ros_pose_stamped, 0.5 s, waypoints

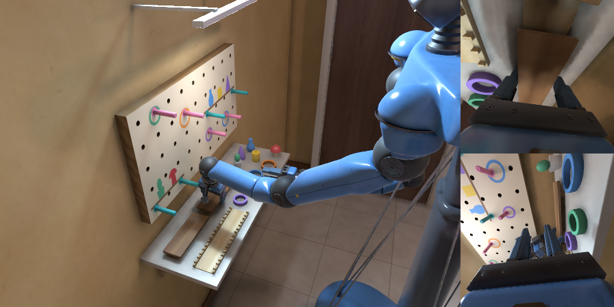R 511 -136 100, 100 -1 -1, -1 1 -100, 30. L 691 -13 27, 16 -34 -93, 99 -1 17, 71. Base. Camera 143 951 949, 36 -76 -54, -91 -41 -5
right_pose: {position: {x: 0.5114, y: -0.1364, z: 0.1000}, orientation: {x: -0.499, y: 0.505, z: -0.499, w: 0.498}}
right_gripper: {position: 0.0304}
left_pose: {position: {x: 0.6909, y: -0.0126, z: 0.0271}, orientation: {x: 0.707, y: 0.680, z: -0.064, w: 0.183}}
left_gripper: {position: 0.0712}
base: {forward: 0.0000, left: 0.0000, turn_left: 0.000}

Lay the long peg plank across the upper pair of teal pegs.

right_pose: {position: {x: 0.5413, y: -0.1368, z: 0.0991}, orientation: {x: -0.498, y: 0.500, z: -0.503, w: 0.499}}
left_pose: {position: {x: 0.6502, y: -0.0433, z: 0.0769}, orientation: {x: 0.707, y: 0.681, z: -0.064, w: 0.182}}
left_gripper: {position: 0.0612}
base: {forward: -0.0001, left: 0.0000, turn_left: 0.000}
